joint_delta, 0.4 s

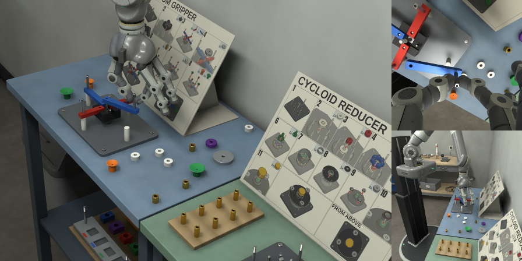R joints -38 38 -35 126 37 32 -4, 488 47 147, 3 -2 -100, 81 -59 3, 1, tips 0 -14 175, 30 95 176, 0 11 178, -30 96 176. Torso joints 919. Camera 224 -1316 962, 25 80 -55, 96 -27 5

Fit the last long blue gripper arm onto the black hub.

R429525440520568518708499t500519491i500500500m500471484r500500500
